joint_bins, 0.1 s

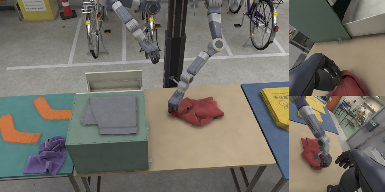R joints 84 104 -99 114 123 -38 -35, 415 -238 1193, 6 8 -100, 64 76 10, 60, tips 15 9 124, 21 84 125, 4 85 125, -12 85 121, -28 87 109. L joints -8 49 -75 37 50 -30 4, 555 -109 873, 0 0 -100, -71 71 0, 0, tips 15 -45 122, 21 -57 125, 4 -56 124, -12 -53 122, -27 -55 110. Torso joints 768. Base. Camera 1723 -347 2181, -70 3 -71, 6 100 -2

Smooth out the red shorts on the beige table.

128 128 128 128 128 128 128 160 128 128 128 128 128 128 128 128 128 128 128 128 128 128 128 116 130 131 116 131 132 128 0 128 128 128 128 128 128 128 128 128 128 128 128 128 128 128 128 128 128 128
